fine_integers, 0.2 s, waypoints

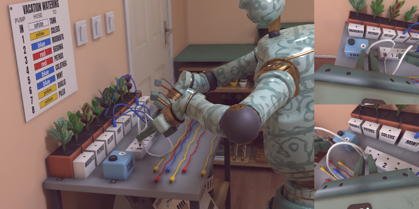R 547 137 101, 60 48 -64, 63 -77 1, 12. L 529 281 122, 81 -12 -58, -15 -99 0, 12. Base. Camera 106 1557 632, 26 -92 -29, -96 -26 -6
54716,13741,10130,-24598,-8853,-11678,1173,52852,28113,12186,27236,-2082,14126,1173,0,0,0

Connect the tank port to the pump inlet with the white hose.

54958,13845,9151,-24520,-8546,-11865,0,52818,28040,12227,27064,-1820,14232,0,-3,3,1
